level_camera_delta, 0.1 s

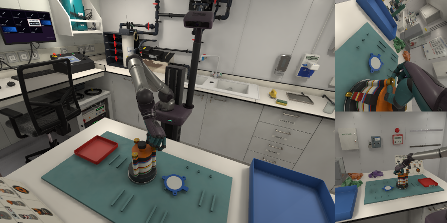R -34 496 559, -22 94 -26, 77 0 -64, 11, tips 18 29 107, 17 64 109, 6 45 62, -10 43 56, -22 42 51. Base. Camera 661, 3 47 88, 100 -6 0

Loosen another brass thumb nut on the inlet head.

R499500499500500500503t500497500i500504500m500499501r500499500l501500500 B500500500
